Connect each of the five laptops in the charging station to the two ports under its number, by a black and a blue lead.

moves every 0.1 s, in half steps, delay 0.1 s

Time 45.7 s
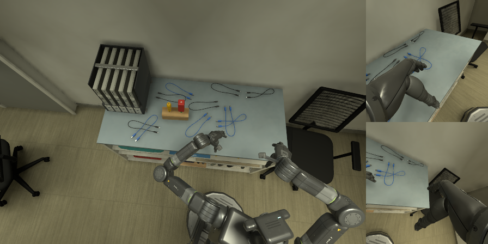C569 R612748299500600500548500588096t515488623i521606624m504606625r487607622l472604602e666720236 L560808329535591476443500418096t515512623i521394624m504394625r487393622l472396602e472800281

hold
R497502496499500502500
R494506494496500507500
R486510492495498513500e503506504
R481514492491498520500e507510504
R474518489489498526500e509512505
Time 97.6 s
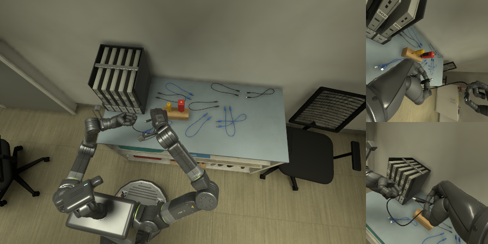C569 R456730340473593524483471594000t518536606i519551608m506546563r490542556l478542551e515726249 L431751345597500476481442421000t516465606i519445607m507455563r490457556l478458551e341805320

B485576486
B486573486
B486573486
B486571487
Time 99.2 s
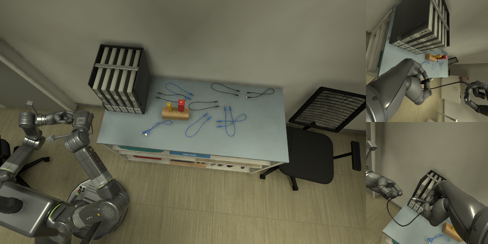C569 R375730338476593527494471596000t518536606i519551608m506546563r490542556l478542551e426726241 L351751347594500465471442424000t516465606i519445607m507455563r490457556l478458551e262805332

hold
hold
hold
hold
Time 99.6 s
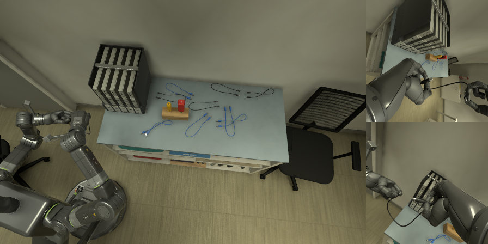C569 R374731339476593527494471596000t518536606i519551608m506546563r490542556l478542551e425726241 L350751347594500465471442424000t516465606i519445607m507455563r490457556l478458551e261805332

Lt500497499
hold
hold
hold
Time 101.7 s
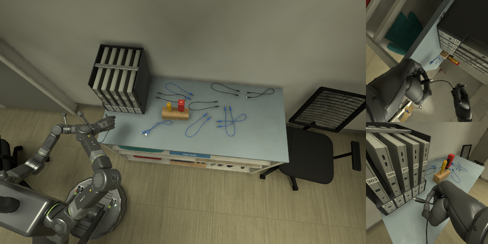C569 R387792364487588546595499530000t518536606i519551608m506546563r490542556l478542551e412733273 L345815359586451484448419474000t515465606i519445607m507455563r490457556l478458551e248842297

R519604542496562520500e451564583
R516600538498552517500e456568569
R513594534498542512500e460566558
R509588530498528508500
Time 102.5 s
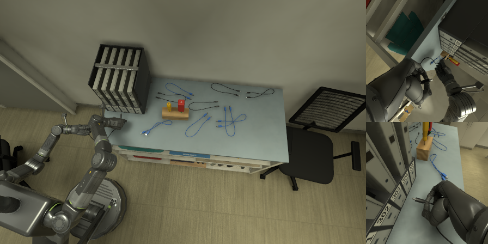C569 R392830378495588547597514483000t518536606i519551608m506546563r490542556l478542551e400758293 L345815359586451484449418474000t515465606i519445607m507455563r490457556l478458551e248841297

R503560524
R501540523e481550515
R503522520e485542510
R501510512
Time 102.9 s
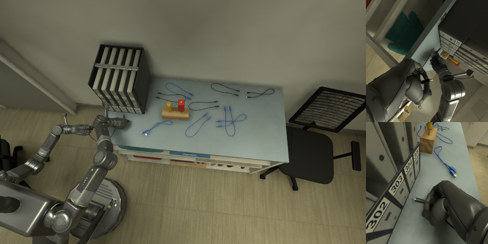C569 R393839383496588547598514483000t518536606i519551608m506546563r490542556l478542551e396767295 L345815359586451484448418474000t515465606i519445607m507455563r490457556l478458551e248841297

R500504504
hold
hold
hold
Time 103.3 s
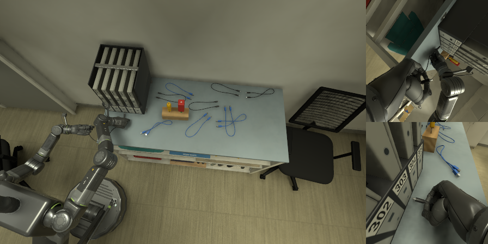C569 R393840384496588547598514483000t518536606i519551608m506546563r490542556l478542551e396769296 L345815359586451484448418474000t515465606i519445607m507455563r490457556l478458551e248841297

hold
hold
R503496499 L504498497
hold
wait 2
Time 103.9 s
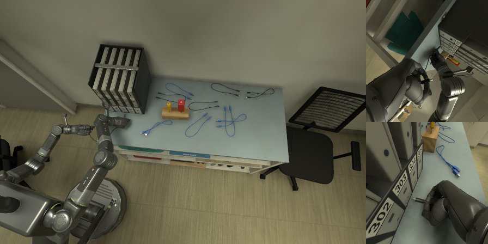C569 R393840384496588547597514483000t518536606i519551608m506546563r490542556l478542551e396768296 L346815359586451484448418474000t515465606i519445607m507455563r490457556l478458551e248841297

hold
R500494500
R500492504500498500500
R501492507
R500494509
R500496509
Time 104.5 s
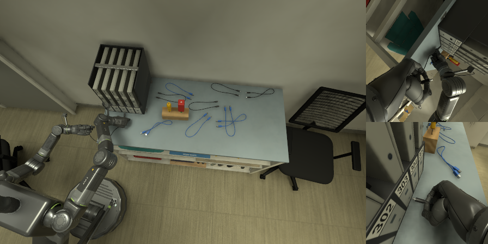C569 R394839385495588547598514484000t518536606i519551608m506546563r490542556l478542551e395769296 L346815359586451484448418474000t515465606i519445607m507455563r490457556l478458551e248841297

R498498508
R499498506499500497500
R500498504
R501494503
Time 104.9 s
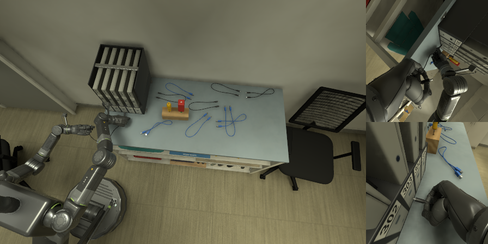C569 R393839387496588547598513484000t518537606i519551608m506546563r490542556l478542551e393769297 L346815359586451484448418474000t515465606i519445607m507455563r490457556l478458551e248841297

R499492502
R496490503
R496488503
R495488504
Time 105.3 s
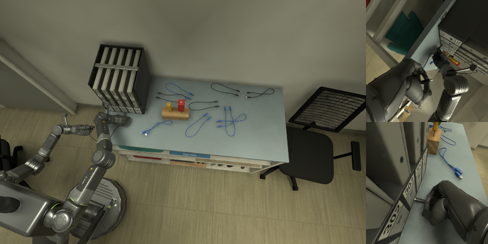C569 R393838387496588547598513483000t517537606i519551608m506546563r490542556l478542551e392769297 L346815359586451484448418474000t515465606i519445607m507455563r490457556l478458551e248841297

R497488505
R497490505
hold
hold
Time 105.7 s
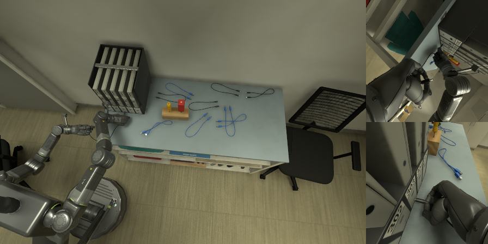C569 R393837388496588547598513483000t517537605i519551608m506546563r490542556l478542551e392769297 L346815359586451484448418474000t515465606i519445607m507455563r490457556l478458551e248841297

hold
R495496504
R494494506
R494492506
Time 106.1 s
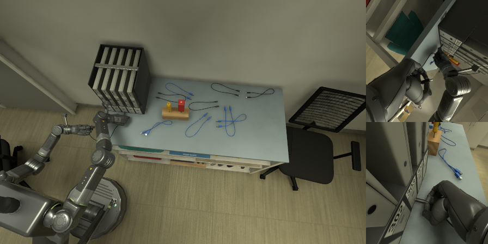C569 R393837388496588547598513483000t517537605i519551608m506546563r490542556l478542551e392769298 L346815359586451484448418474000t515465606i519445607m507455563r490457556l478458551e248841297

R497488505
R497490505
R497494505
hold
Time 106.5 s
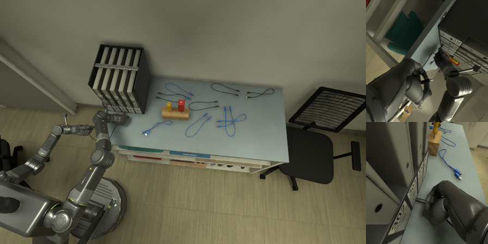C569 R393836388496588547598513483000t517537605i519552608m506546563r490542556l478542551e391769298 L346815358586451484448418474000t515465606i519445607m507455563r490457556l478458551e248841297

hold
hold
R498496508
R499498511
R500498513
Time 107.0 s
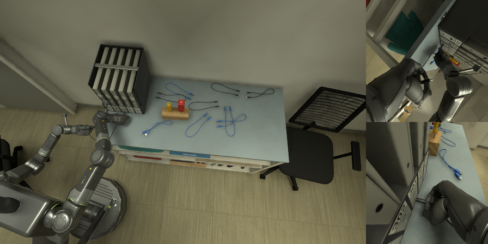C569 R393837389496588547598513483000t516537605i519552608m506546563r490542556l478542551e391769298 L346815358586451484448418474000t515465606i519445607m507455563r490457556l478458551e248841297

R500498513
R499496511
hold
R498494504
R500494500
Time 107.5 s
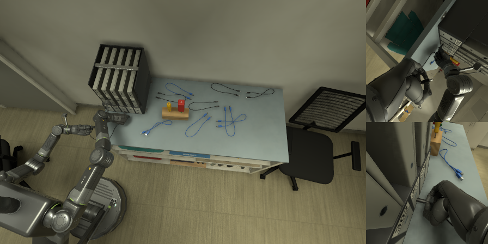C569 R393837390496588547598513483000t516537605i519552608m506546563r490542556l478542551e390770298 L346815358586451484448418474000t515465606i519445607m507455563r490457556l478458551e248841297

R499494497 L498498499
R500496496
R498496495
hold
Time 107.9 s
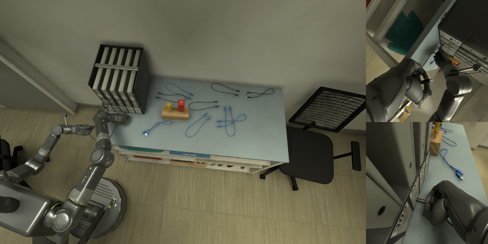C569 R393837389496588547598513484000t516537605i519552608m506546563r490542556l478542551e391769298 L346815359586451484448418474000t515465606i519445607m507455563r490457556l478458551e248841297

hold
Rt503510495r500501500
Rt502505498i501495495m500500502r500500501l500499501
Rt501495501i499508499m500498507r500499506l501499503
Rt501488502i498517500m500499507l501497506
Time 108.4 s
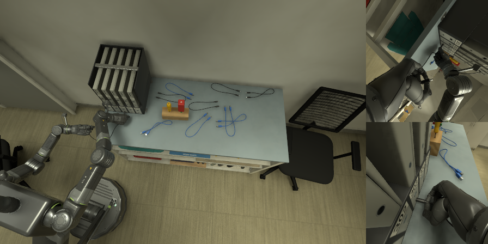C569 R393837389496588547598513484000t517536605i519556607m507544567r490541559l478541553e391769298 L346815359586451484448418474000t515465606i519445607m507455563r490457556l478458551e248841297

Rt500487502i498518500r500499504l501498507
Rt500489502i499512500m500500502r500498504
Rt500496500m500499505l500500503
R501498498r500499503
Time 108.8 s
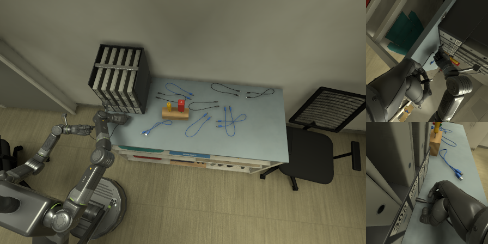C569 R393837389496588547598513484019t517523607i517571607m507544571r490539564l479539559e391769298 L346815359586451484448418474000t515465606i519445607m507455563r490457556l478458551e248841297

Ri500499500
Rr500501501
Rr500501501
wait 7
R501498498
hold
hold
hold
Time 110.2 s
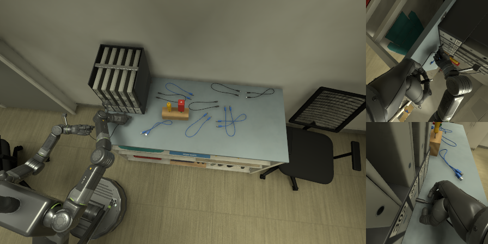C569 R393837389496588547598513484018t517524607i517570607m506543574r490540566l478539559e391769298 L346815359586451484448418474000t515465606i519445607m507455563r490457556l478458551e248841297

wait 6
R500496500
hold
hold
R500494496
R500486491
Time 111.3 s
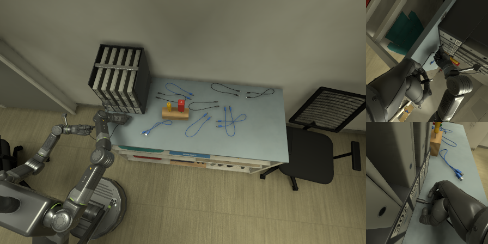C569 R393836389496588547598513484018t517524607i517570607m506543575r490540566l478539559e391769298 L346815359586451484448418474000t515465606i519445607m507455563r490457556l478458551e248841297

R503468481
R503454470500498500500e535460480
R500440450502488496500e556442467
R499436429501476494500e576432447
